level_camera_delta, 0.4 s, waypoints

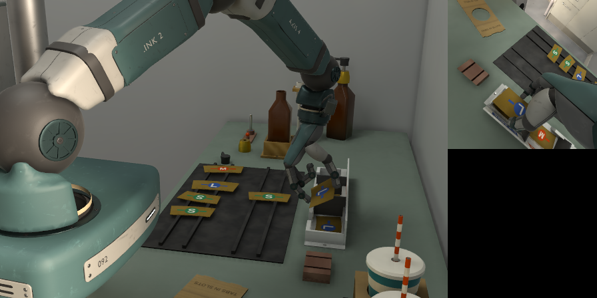R 195 437 1013, 50 84 -22, -84 53 11, 32, tips 15 14 124, 15 78 126, 6 43 69. Base. Camera 526, 0 33 95, 100 0 0

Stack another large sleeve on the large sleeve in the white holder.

R510511500502505497485t500504500i500496500m500500500
